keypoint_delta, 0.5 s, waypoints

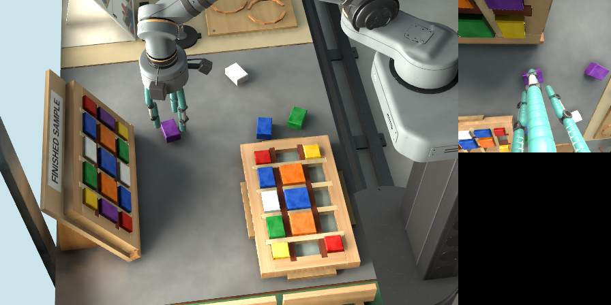R -163 1298 1077, 1 100 1, -76 0 65, 53. Base. Camera 1351, -2 80 60, 100 2 0

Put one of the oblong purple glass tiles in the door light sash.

R503524500506500497492499502 B500500500
